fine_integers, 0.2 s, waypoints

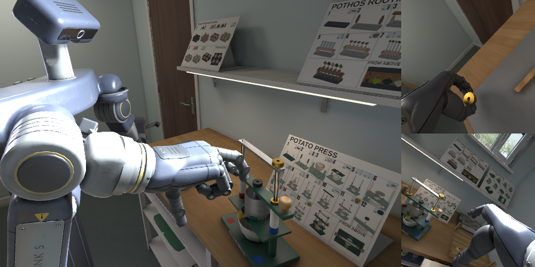R 380 -348 440, 36 24 -90, 84 34 43, 96, tips 15 -12 123, 24 105 124, 7 106 126, -10 40 66, -21 39 60. L 65 725 55, 0 1 -100, 26 -96 -1, 24, tips 15 -28 124, 23 -66 125, 7 -67 125, -10 -41 57, -22 -41 52. Base. Camera 358 -678 675, 3 93 -37, 100 -6 -6
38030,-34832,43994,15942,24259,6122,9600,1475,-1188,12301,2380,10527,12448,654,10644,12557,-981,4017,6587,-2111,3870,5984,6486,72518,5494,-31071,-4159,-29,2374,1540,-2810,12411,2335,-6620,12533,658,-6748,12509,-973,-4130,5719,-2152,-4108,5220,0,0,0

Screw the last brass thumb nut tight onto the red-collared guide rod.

38008,-34838,43997,15945,24260,6129,9594,1489,-1200,12298,2378,10549,12441,651,10661,12555,-988,4033,6513,-2126,3914,5947,6495,72513,5662,-31069,-4160,-33,890,1623,-3796,12203,2264,-6130,12422,644,-6141,12320,-1055,-4196,5586,-2141,-4169,5085,4,-4,-3
